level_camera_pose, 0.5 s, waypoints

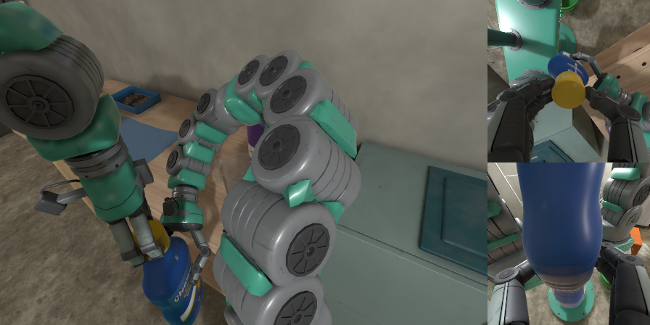R -169 467 201, -4 37 -93, -100 1 4, 53, tips 0 -35 145, 12 36 147, -12 33 147. L -171 318 201, 2 100 -3, -37 4 93, 40, tips 0 30 145, 12 -28 146, -12 -27 147. Camera 1483, -5 67 74, 100 8 0
R458617300496537407400501504053t500500500i500500500m500500500 L457580300502600497463504593040t500500500i500500500m500500500

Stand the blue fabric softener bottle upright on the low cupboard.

R458616300498537407400500503038t500530490i500475494m500474493 L457580300502600497465503594044t500502500i500497500m500497500
